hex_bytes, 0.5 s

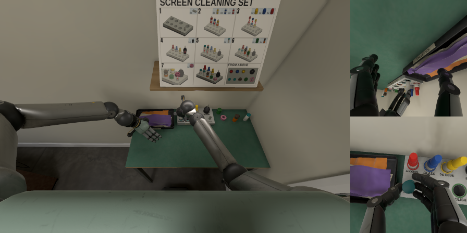R 44 687 514, -9 87 49, 99 0 17, 21, tips 0 -20 145, 23 16 147, 0 19 147, -23 16 147. L -148 690 389, 39 89 23, -52 1 85, 126, tips 0 75 145, 23 -74 147, 0 -74 147, -23 -74 147. Base. Head 0 54. Camera 784, 0 81 58, 100 0 0

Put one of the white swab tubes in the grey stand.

7DF81B8338167FF80DF388007EA80B80080D80A800800800800810800800800800800800800000800800800800800800800800800800800800800800800800800
